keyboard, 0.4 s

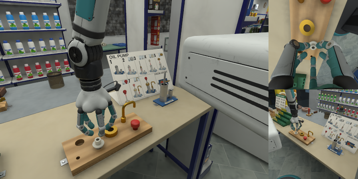R -127 315 377, 1 100 0, -12 0 -99, 40, tips 0 -28 147, 26 -9 146, 16 23 146, -16 23 146, -26 -9 146. Camera 420, -1 42 91, 100 1 0

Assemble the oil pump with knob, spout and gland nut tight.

> a5 f7 s7 x1
